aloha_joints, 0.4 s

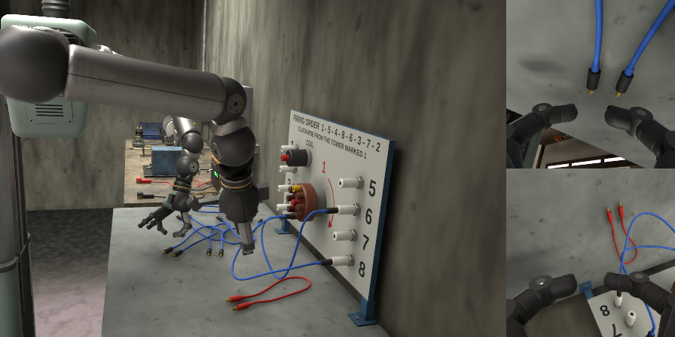R joints 93 91 -101 110 -63 12 23, 443 -427 257, 21 34 -92, -1 94 35, 24, tips 0 -22 129, 23 100 131, 0 20 130, -23 100 131. L joints 80 33 -127 105 -40 3 -65, 344 100 54, -27 -31 -91, 75 -67 0, 24, tips 0 22 129, 23 -103 129, 0 -20 130, -23 -103 129. Torso joints 927. Base. Camera 224 -1206 602, 28 93 -23, 96 -27 6
[1.394, 0.581, -2.214, 1.836, -0.691, 0.058, -1.137, 0.19, 0.000, 0.022, 0.129, 0.023, -0.103, 0.129, 0.000, -0.020, 0.130, -0.023, -0.103, 0.129, 1.618, 1.582, -1.769, 1.927, -1.103, 0.205, 0.393, 0.19, 0.000, -0.022, 0.129, 0.023, 0.100, 0.131, 0.000, 0.020, 0.130, -0.023, 0.100, 0.131, 0.927, 0.000, 0.000, 0.000]

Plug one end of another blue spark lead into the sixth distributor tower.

[1.335, 0.570, -2.183, 1.775, -0.707, 0.057, -1.192, 0.19, 0.000, 0.022, 0.129, 0.023, -0.103, 0.129, 0.000, -0.019, 0.130, -0.023, -0.103, 0.129, 1.617, 1.581, -1.770, 1.926, -1.100, 0.204, 0.393, 0.19, 0.000, -0.022, 0.128, 0.023, 0.103, 0.129, 0.000, 0.020, 0.130, -0.023, 0.103, 0.128, 0.928, 0.000, 0.000, 0.000]
